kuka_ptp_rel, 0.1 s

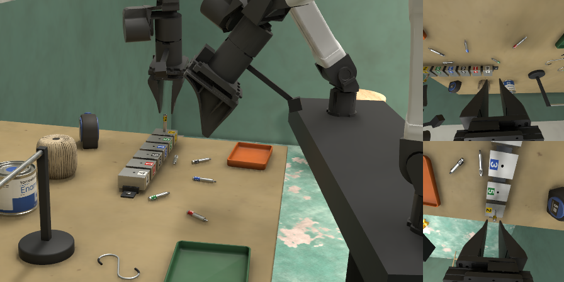R joints 12 36 77 71 99 111, 469 -197 86, -3 -17 -98, 99 -14 -1, 24. L joints 38 6 112 31 107 29, 384 89 133, 57 -6 -82, 7 100 -3, 23. Camera 419 1121 461, -4 -95 -32, -100 2 4

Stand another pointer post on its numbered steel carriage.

R: PTP_REL {A1 0.66, A2 -1.66, A3 -0.35, A4 0.53, A5 -0.56, A6 -4.53}
R: GRIP(23.7)
L: PTP_REL {A1 0.00, A2 3.52, A3 -3.55, A4 2.54, A5 2.12, A6 5.26}
